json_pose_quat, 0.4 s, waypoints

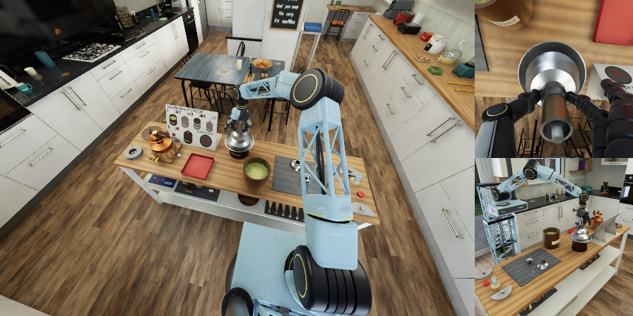R 797 391 244, 1 4 -100, 0 100 4, 44, tips 0 -35 175, 30 95 176, 0 32 178, -30 95 177. Base. Camera 12 221 994, 58 14 -80, 23 -97 0
{"arm": {"position": [0.797, 0.391, 0.244], "rotation": [0.003, -0.001, 1.000, 0.021], "gripper": 0.044, "thumb": [0.000, -0.035, 0.175], "index": [0.030, 0.095, 0.176], "middle": [0.000, 0.032, 0.178], "ring": [-0.030, 0.095, 0.177]}, "base": [0.000, 0.000, 0.000]}

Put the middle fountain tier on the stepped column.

{"arm": {"position": [0.796, 0.391, 0.241], "gripper": 0.029, "thumb": [0.000, -0.030, 0.174], "middle": [0.000, 0.023, 0.176]}}
